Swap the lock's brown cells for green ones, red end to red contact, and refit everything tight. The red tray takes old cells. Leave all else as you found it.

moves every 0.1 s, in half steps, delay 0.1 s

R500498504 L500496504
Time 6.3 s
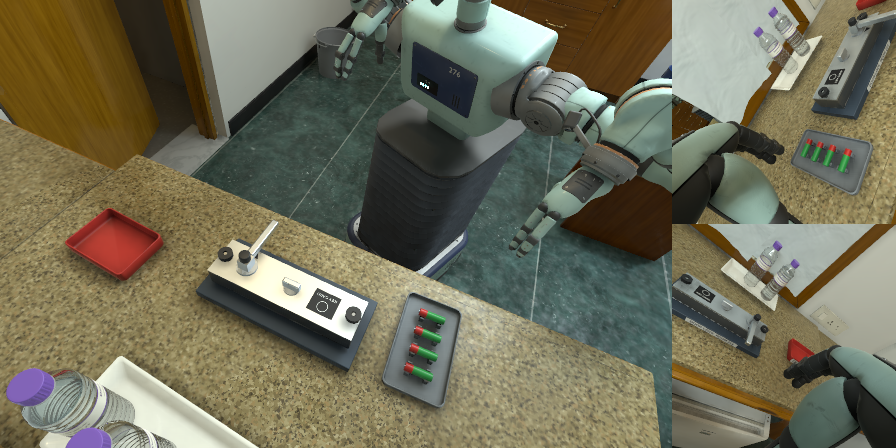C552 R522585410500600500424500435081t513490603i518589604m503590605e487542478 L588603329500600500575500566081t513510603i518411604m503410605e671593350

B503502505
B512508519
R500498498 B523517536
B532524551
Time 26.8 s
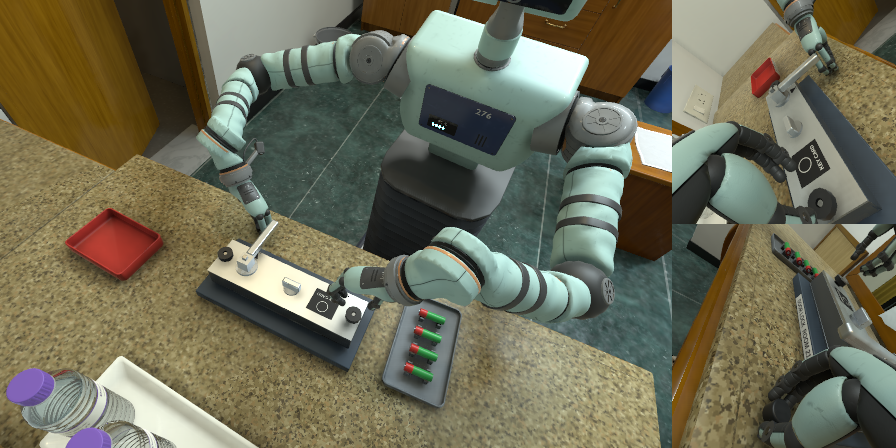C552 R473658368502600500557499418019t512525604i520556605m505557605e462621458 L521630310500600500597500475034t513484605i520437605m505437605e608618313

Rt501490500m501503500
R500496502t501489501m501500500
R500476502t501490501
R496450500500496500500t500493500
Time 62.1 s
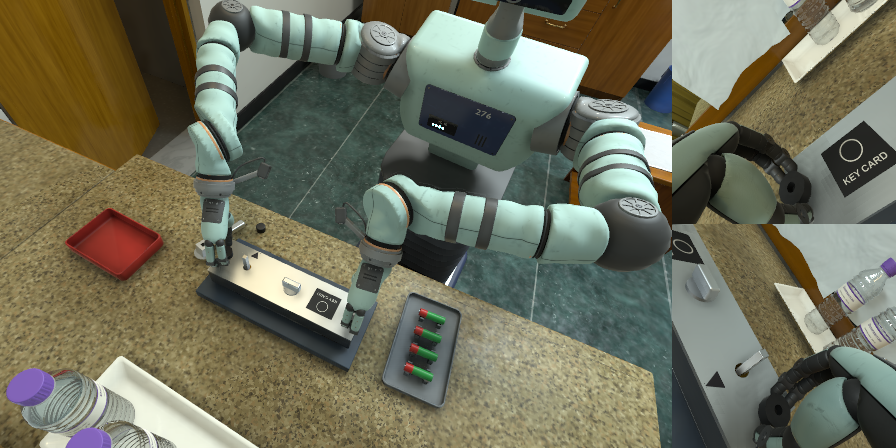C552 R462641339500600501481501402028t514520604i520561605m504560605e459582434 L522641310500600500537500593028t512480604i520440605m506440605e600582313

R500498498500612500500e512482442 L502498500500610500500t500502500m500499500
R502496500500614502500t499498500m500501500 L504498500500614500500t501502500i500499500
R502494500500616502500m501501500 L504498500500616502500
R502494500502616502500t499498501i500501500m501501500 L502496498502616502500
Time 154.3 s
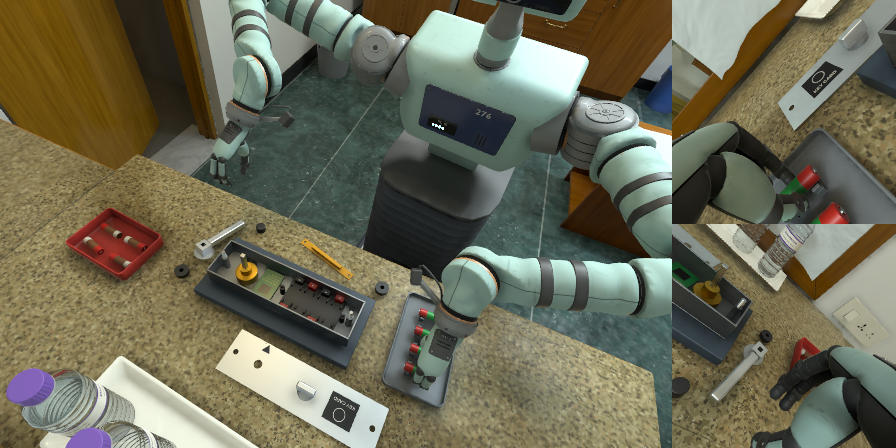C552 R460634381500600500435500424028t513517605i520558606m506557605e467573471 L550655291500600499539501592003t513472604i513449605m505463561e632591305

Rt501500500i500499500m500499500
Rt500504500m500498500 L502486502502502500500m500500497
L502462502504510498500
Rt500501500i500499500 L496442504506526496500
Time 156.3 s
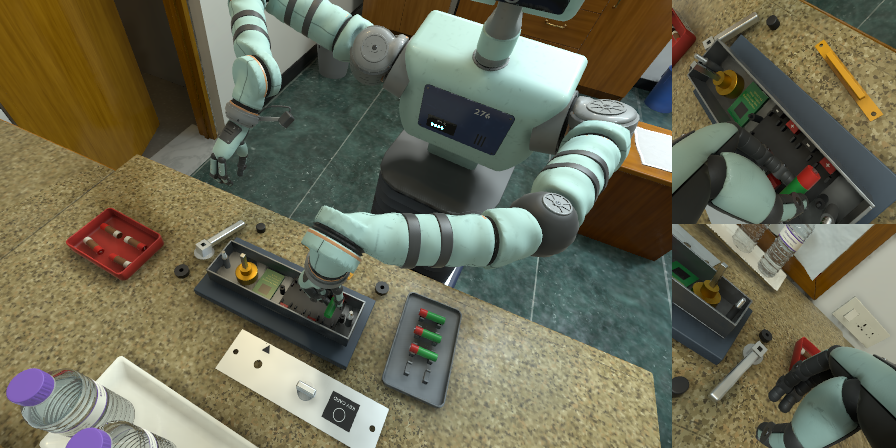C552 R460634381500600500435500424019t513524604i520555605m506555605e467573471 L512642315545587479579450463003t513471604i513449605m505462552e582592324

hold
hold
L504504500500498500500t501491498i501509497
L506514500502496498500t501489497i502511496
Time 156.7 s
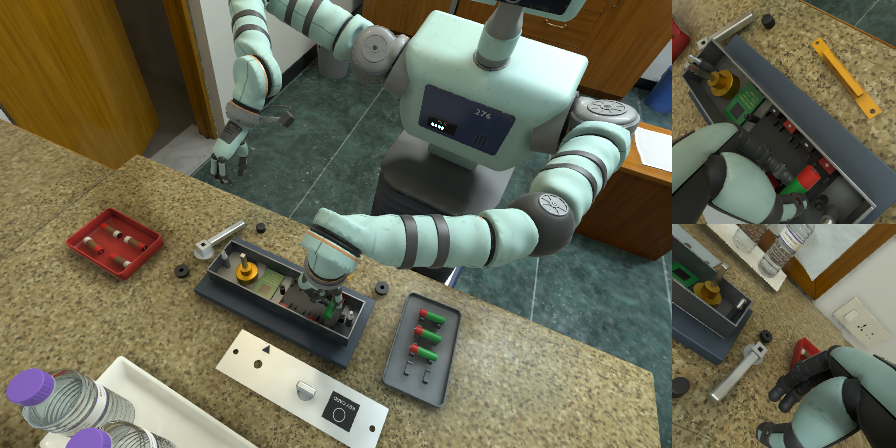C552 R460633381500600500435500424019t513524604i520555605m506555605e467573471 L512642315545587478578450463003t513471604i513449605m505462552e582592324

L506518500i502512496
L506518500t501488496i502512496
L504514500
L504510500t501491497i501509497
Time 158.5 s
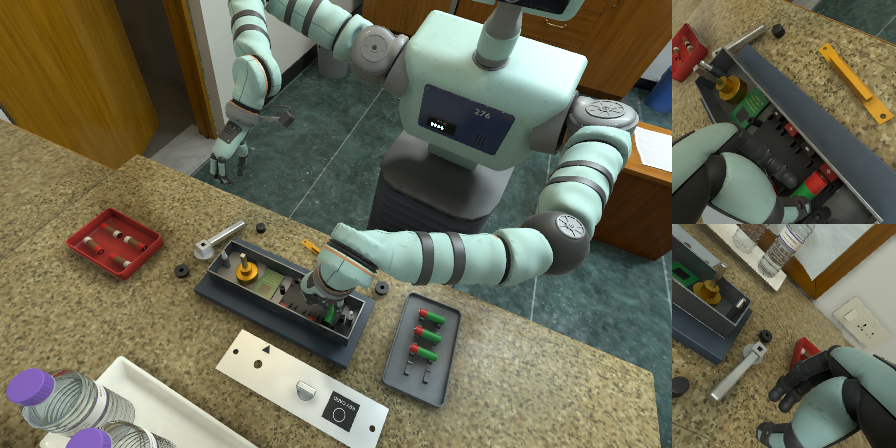C552 R460634381500600500435500424019t513524604i520555605m506555605e467573471 L512646315530594486586467460005t513474604i514451605m505463562e588596319

L512492496521502541500i500505500
L512490498519502539500t500499500
L510494498511500524500t500494499i501505498m500500499
Lt500498500i501503499m499500500
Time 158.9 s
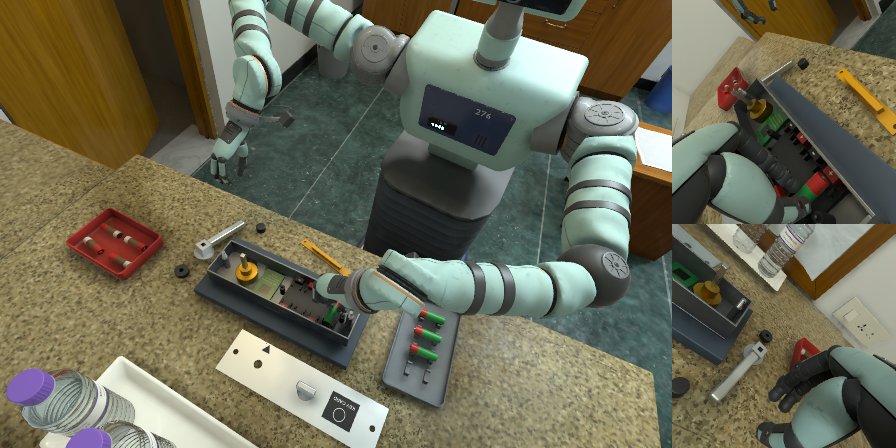C552 R460633381500600500435500424019t513524604i520555605m506555605e467573472 L513644314502600499590498457002t513474604i514456606m505464562e603604311

L502500502t500495500i500501500
L500504502m500500501
L502506500t500495500
L504504500t500495500
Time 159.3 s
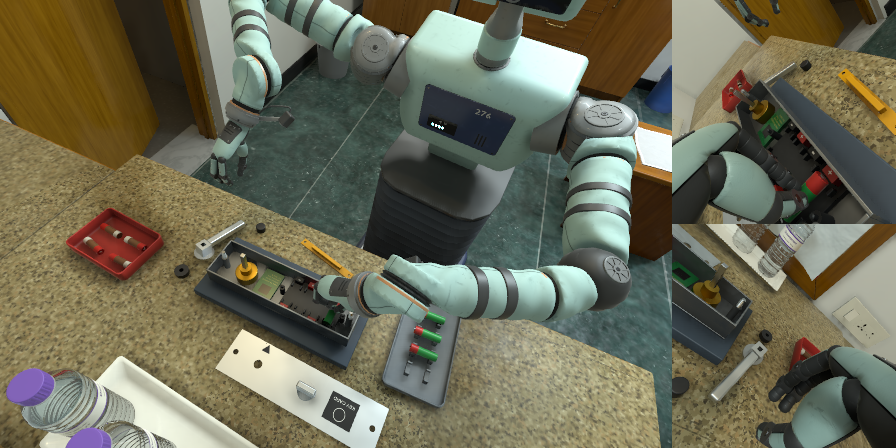C552 R460634381500600500435500424019t513524604i520555605m506555605e467573472 L513645314500600500590500457000t513469604i514458605m505464562e605606311

L504506500t499495500
L504508500t500498499i501503499
L502508500t500494497i501507497m500500499
L502512500t501493497i502508497m500500497
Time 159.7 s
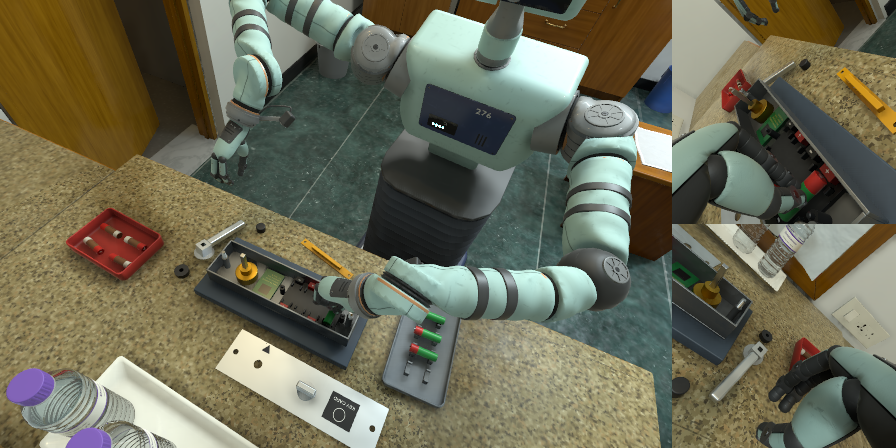C552 R460633381500600500435500424019t513524604i520555605m506555605e467573471 L513646314500600500590500457000t513467605i514458605m505464563e605606311

L504512500
L504512500m500500497
L504512500i500507497m500500498
L504514500
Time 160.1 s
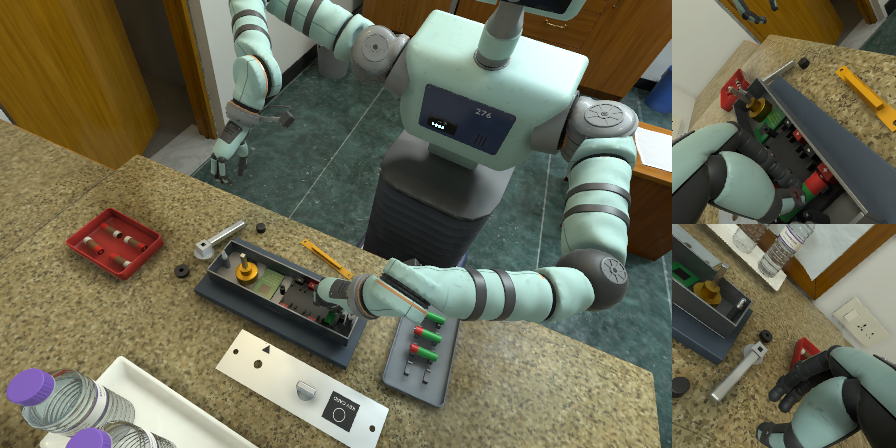C552 R460633381500600500435500424019t513524604i520555605m506555605e466573471 L513647314500600500590500457000t513467604i515458605m505464559e605607311

L504516498
L504516498m500500498
hold
hold
L504508498
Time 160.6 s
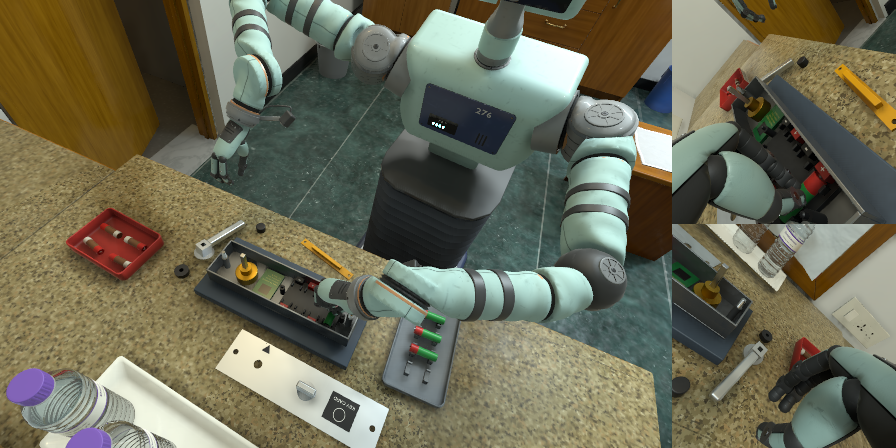C552 R460633381500600500435500424019t513524604i520555605m506555605e466574471 L513648315500600500590500457000t513467604i514458605m505464557e605608311

L504500498
L504494496t501497499i501503499m500500501
L502490494t500503500i499495500m500500504
L500490492t500507500i499490500m500500505
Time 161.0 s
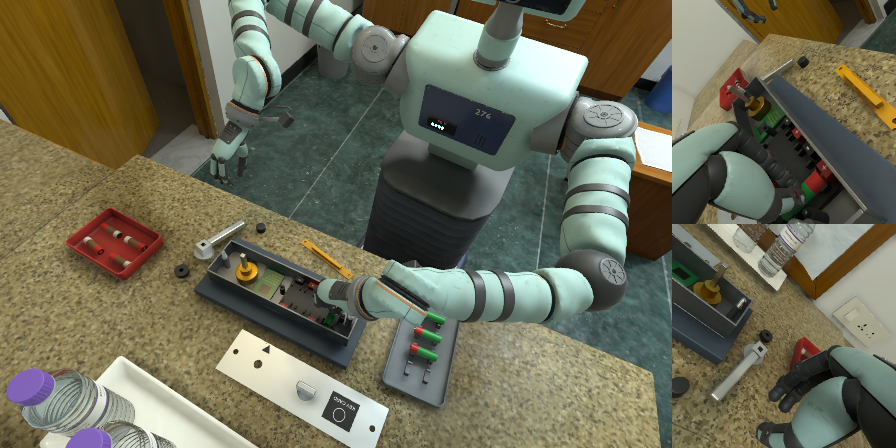C552 R460634380500600500435500424019t513524604i520555605m506555605e466574471 L513647314500600500590500457000t513467604i514458605m505464557e605608311

L498492492t500507500i499490500m500500504
L500496494
Lm500500501
L502506502
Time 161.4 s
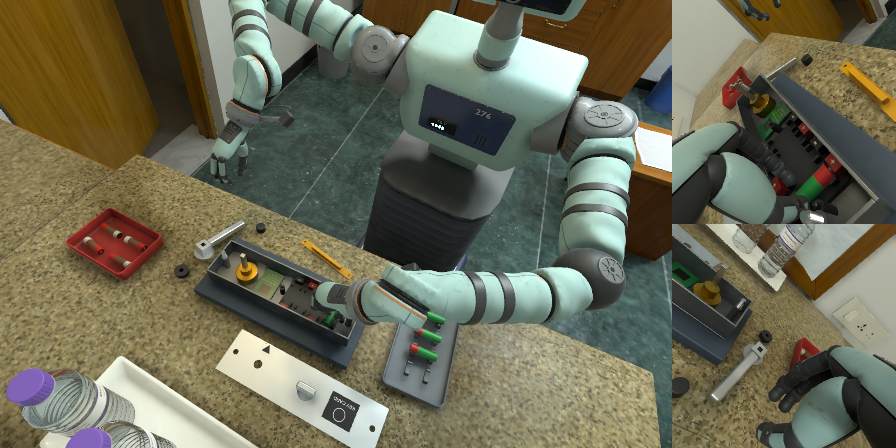C552 R460633381500600500435500424019t513524604i520555605m506555605e467573472 L512647312500600500590500457006t513474604i513448605m505464562e604607312

L502512502
L502514500
L504512500
Lt500501501
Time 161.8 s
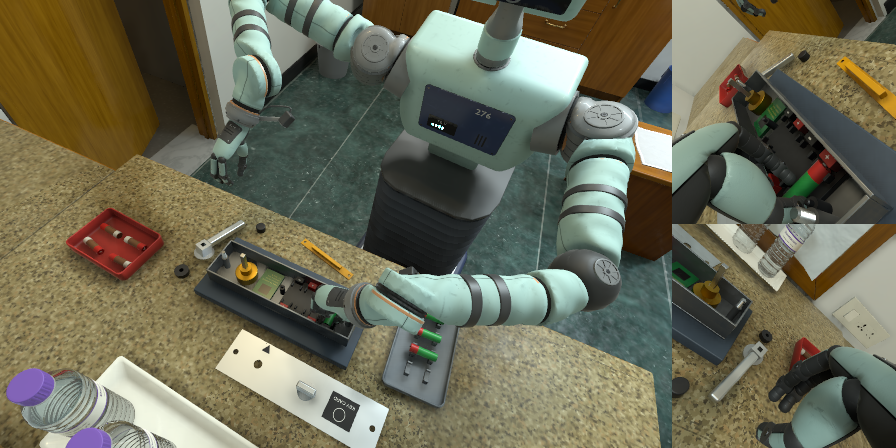C552 R460633381500600500435500424019t513524604i520555605m506555605e467573472 L512650312500600500590500457006t512474604i513447605m505464562e604608312

Lt501501501
Li500501500
Lt501501500i500503500
L502498502
Li500504500
Lt501496499i500501499
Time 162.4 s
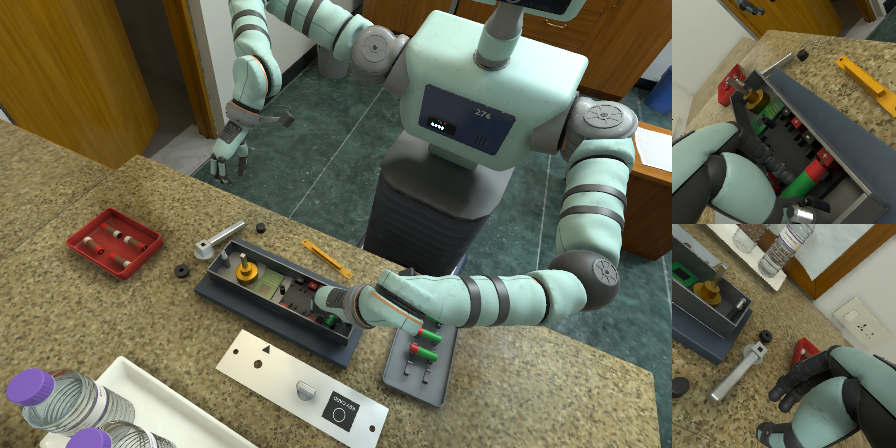C552 R460633381500600500435500424019t513524604i520555605m506555605e467573472 L512650312501600500590499457006t512475604i513450605m505464562e603609312

Lt501493499i500503499m500500498
Lm500500497
L504496502t501496499i500502499
L502492502t501496499m500500497
L502490502
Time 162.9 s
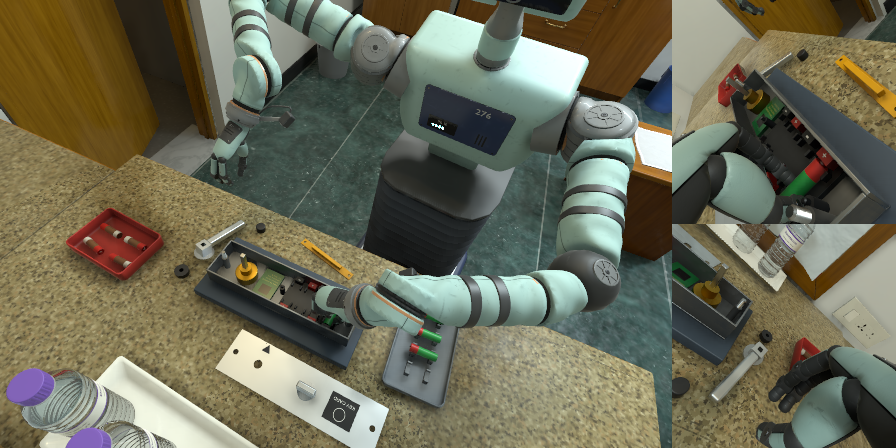C552 R460633380500600500435500424019t513524604i520555605m506555605e467573471 L512650312501600500590499457004t512473604i513449605m505463560e604609312

L504490502
Lm500500499
L502496500
Li500502500
hold
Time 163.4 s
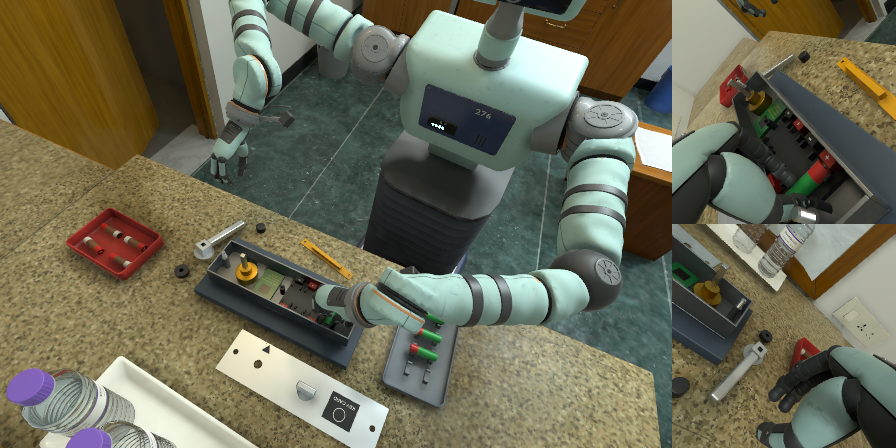C552 R460633381500600500435500424019t513524604i520555605m506555605e467573472 L512649312500600500590500457002t513471604i513450605m505463557e604608312

Lt500498500i500501500
Lt500499500
L502494502t500501500i500499500
L502472502
L506446502498506500500t500499500i500501500
L524434503496532496500t500503500i500497500m500500502
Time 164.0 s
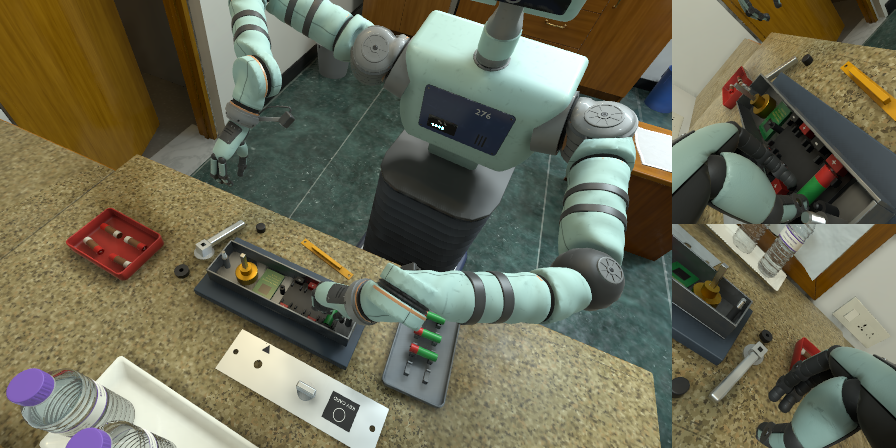C552 R460634380500600500435500424019t513524604i520555605m506555605e467573472 L512643312500600499590499455003t512472604i513450605m505463557e603605311

L544434506494556492500m500501503
L564454506492566490500t500504500i499496500m500500504
L582478509490570490500i499497501m500500502
L590494509490570492500m500500502
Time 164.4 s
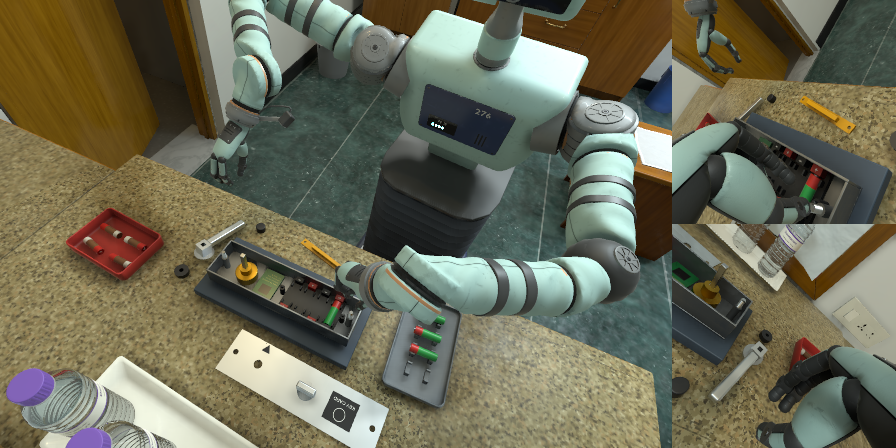C552 R460634381500600500435500424019t513524604i520555605m506555605e467573471 L523634313505600493565492424007t512475604i513447605m506464561e603600311

L592508509492570494500m500500501
L592518509496570496500
L590524507500570498500
L588530507500572498500
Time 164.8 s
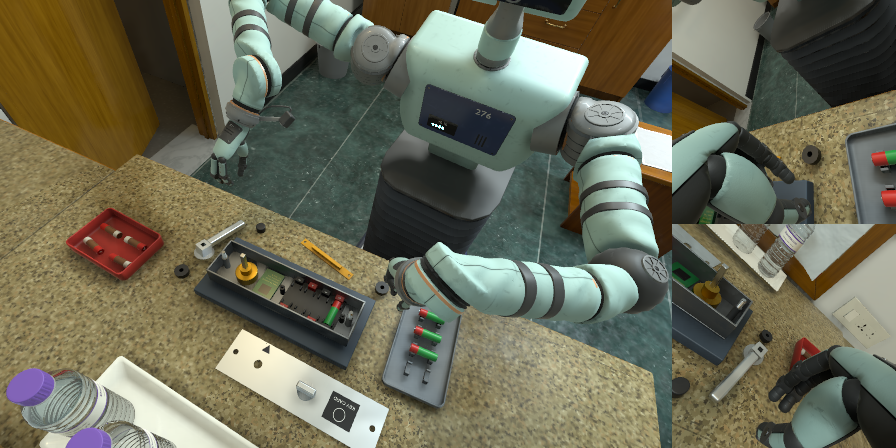C552 R460633381500600500435500424019t513524604i520555605m506555605e467573471 L542637315501599485517485403009t512476604i513445606m506464562e612601308

L584534507500570498500
L572532507500560496500
L558528506500548496500
L534516503502526498500
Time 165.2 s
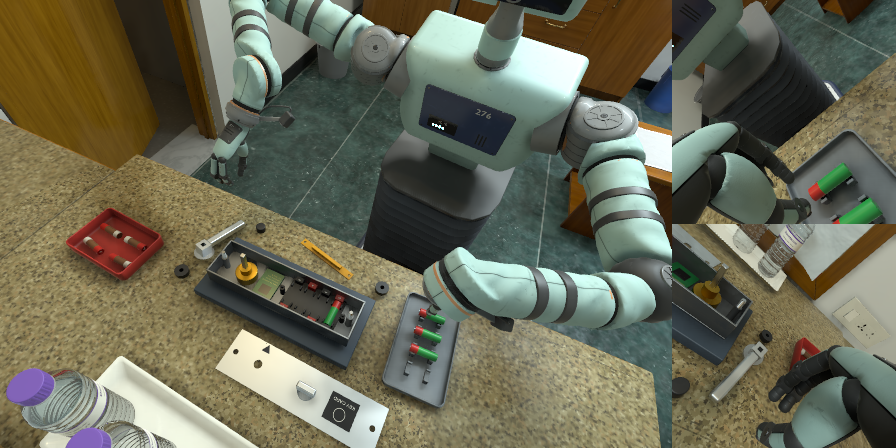C552 R460633381500600500435500424019t513524604i520555605m506555605e467573472 L558644317495599486469485406009t512476604i513445606m506464562e621604306

hold
L504498500500502500500
hold
L502500502
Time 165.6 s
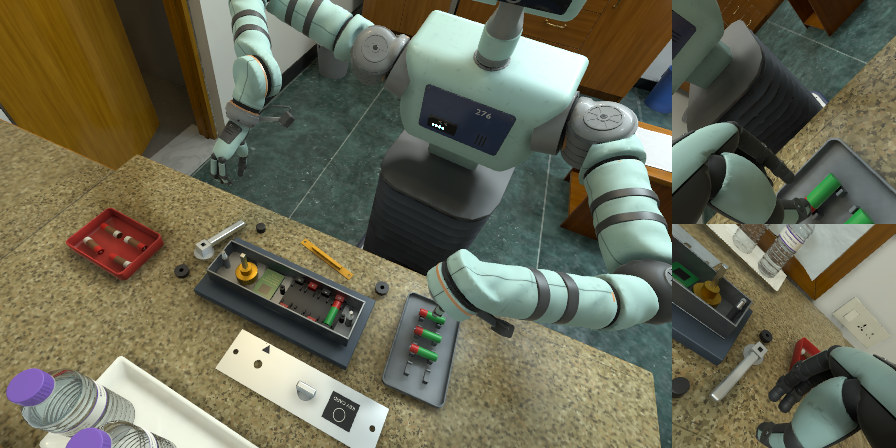C552 R460634381500600500435500424019t513524604i520555605m506555605e467573471 L561645317494599487462486409009t512476604i513445606m506464562e623605306

L504514502
L504530500
L504532500
L504528500
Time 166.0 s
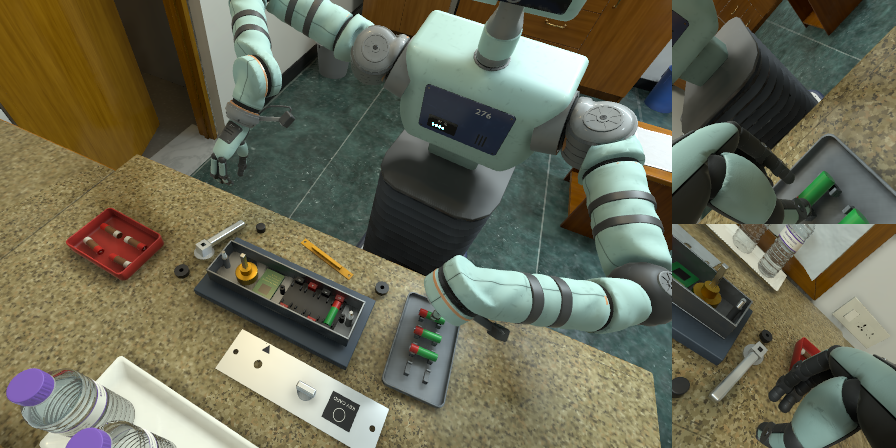C552 R460633381500600500435500424019t513524604i520555605m506555605e467573471 L561650317495599487462486409009t512476604i513445606m506464562e623607307

L502522500
L502516498t500498500i500504500
L502508498t501496500i501506500
L502502500t500496500i501506500
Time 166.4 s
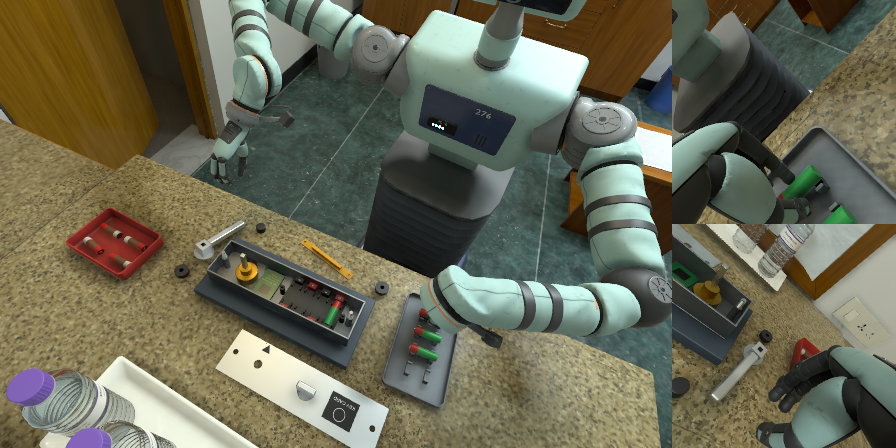C552 R460633381500600500435500424019t513524604i520555605m506555605e467573471 L561655316494599487462486409007t512475604i513447606m506464562e623611307

Lt500496500i501507500
L502498502t500498500i500504499
Lt501494498i501507497m500500498
Lt501492497i501508496m500500497
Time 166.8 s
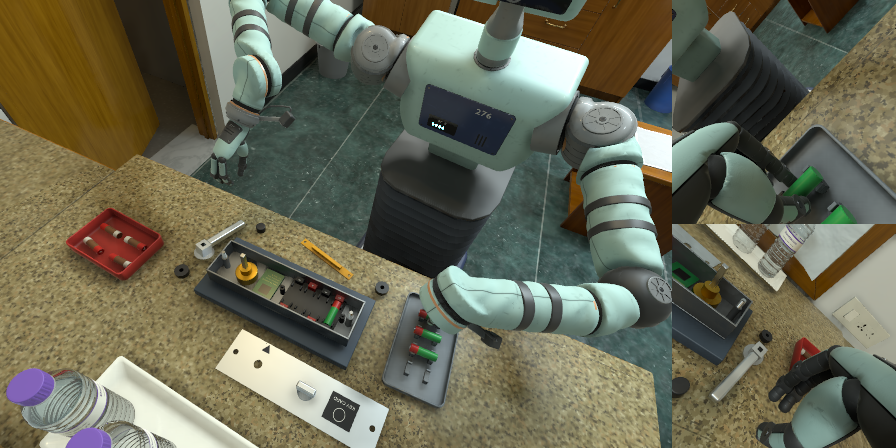C552 R460633381500600500435500424019t513524604i520555605m506555605e467573471 L561655316494599487462486409004t513474605i513451606m506464562e623612307

Lt501489497i502509497
Lm500500497
L502484502500498500500t501491498
L498462502500492500500i501510497m500500497
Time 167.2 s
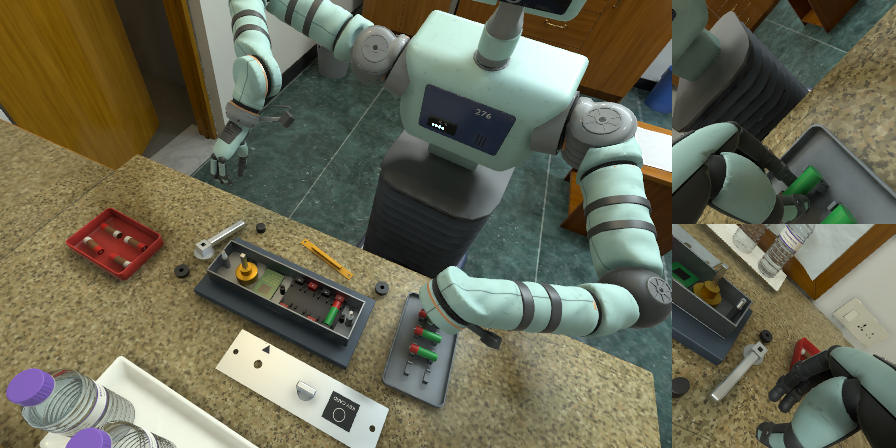C552 R460634381500600500435500424019t513524604i520555605m506555605e467573471 L561655316495599487462486408003t513473604i514451606m506464558e623612307

L478446503500476500500
L448442506500456500500
L424450511500444500500m500500497
L411462513500442500500
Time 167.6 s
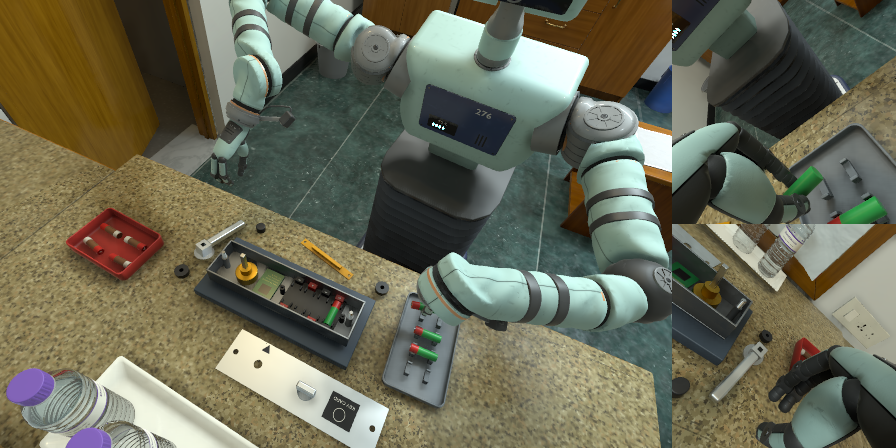C552 R460633381500600500435500424019t513524604i520555605m506555605e467573471 L553644317498599486486486402003t513473605i513451606m506464556e620605307

L407472513500440502500
L405478513500440502500
L406482511510440506500m500499499
L408484509527440515500
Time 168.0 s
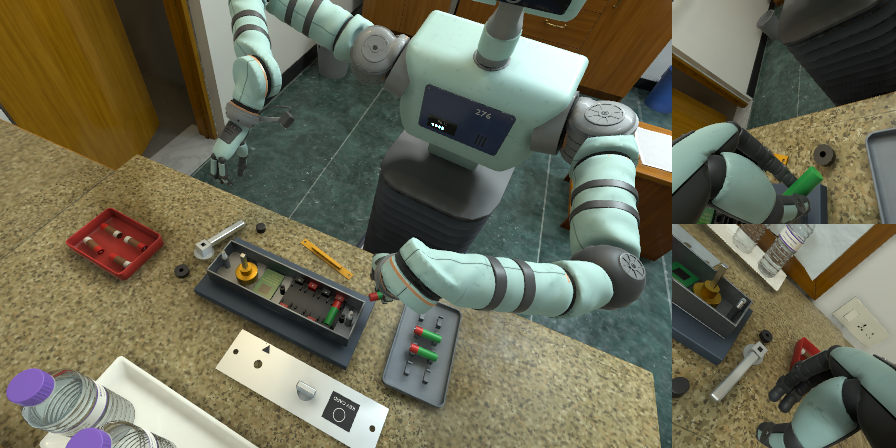C552 R460634381500600500435500424019t513524604i520555605m506555605e467573471 L531639320505599488530487406003t513473605i513451606m506463554e606602310

L408488507539440525500
L410494505541440534500
L412500507539440537500
L414504509534440541500
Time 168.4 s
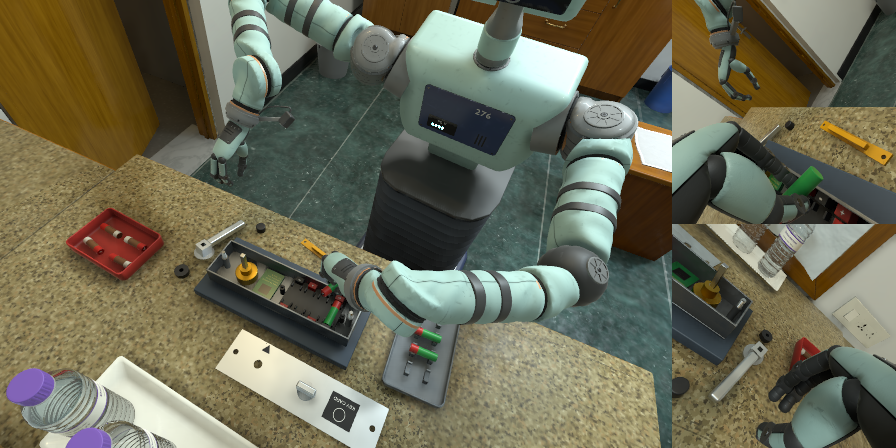C552 R460634380500600500435500424019t513524604i520555605m506555605e467573471 L510637322486598515568521430004t513473605i513451606m506462553e600609314

L430514507527448539500
L456526506517464529500
L480524505507480518500
L496510502
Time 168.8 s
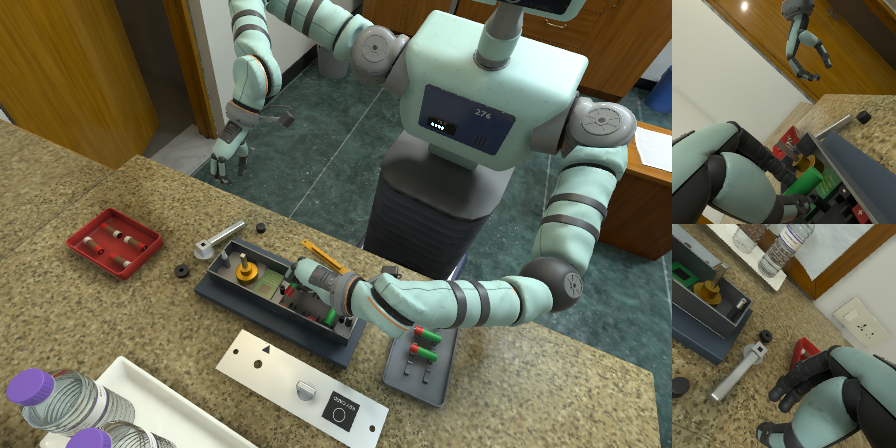C552 R460633381500600500435500424019t513524604i520555605m506555605e467573472 L495641323458588522578548460004t513473605i513451606m506462553e601623318

hold
L502498502502498502500
hold
L504496500500500500500
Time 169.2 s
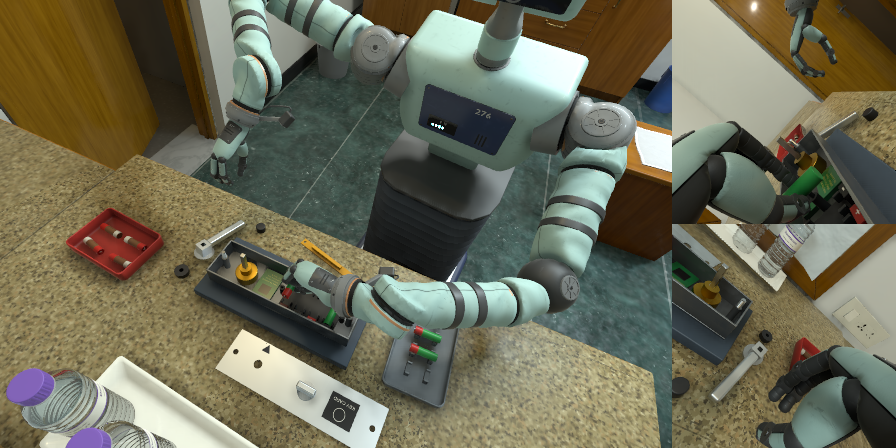C552 R460633381500600500435500424019t513524604i520555605m506555605e467573471 L494642323455587521578550463004t513473605i513451606m506462553e602625319

L504504500498498500500t501487496i502512496
L506518502498492500500t501486495i502513495e508508498
L506524502500492500500e510512500
L506522500
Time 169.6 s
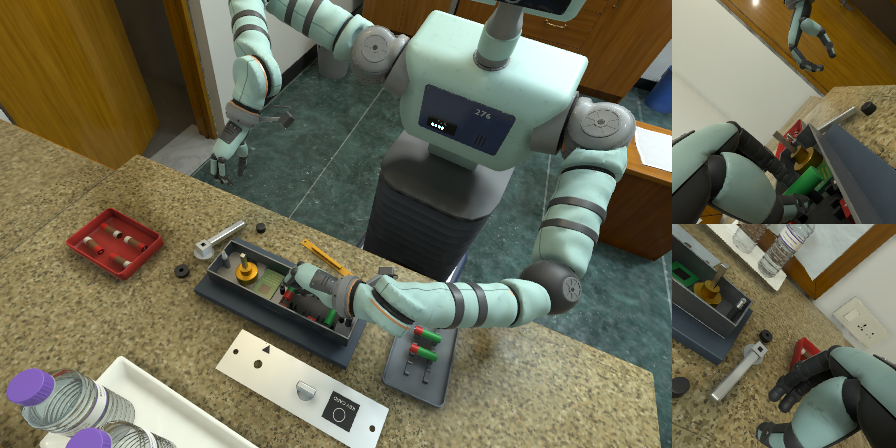C552 R460634381500600500435500424019t513524604i520555605m506555605e467573471 L495645323454587519580550465003t513473604i513452606m506462553e603626318

L504514500t501493498i501507498
Lt500500501i500500501
Lt500501500i500499500
Lt500502500i500499499
